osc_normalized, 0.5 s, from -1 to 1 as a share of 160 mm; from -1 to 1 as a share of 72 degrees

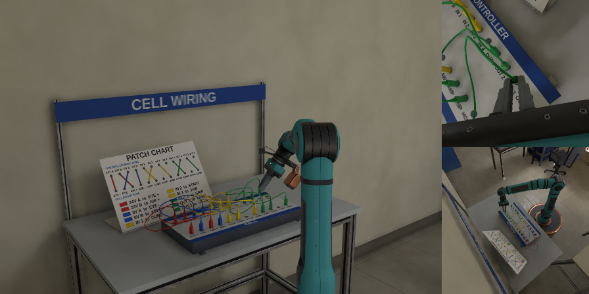R 592 -255 99, 24 49 -84, 89 -45 0, 11. Camera -681 878 694, 79 -57 -24, -59 -81 -2

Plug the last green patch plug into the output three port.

[0.006, -0.003, -0.096, 0.000, 0.000, 0.000, 1.00]
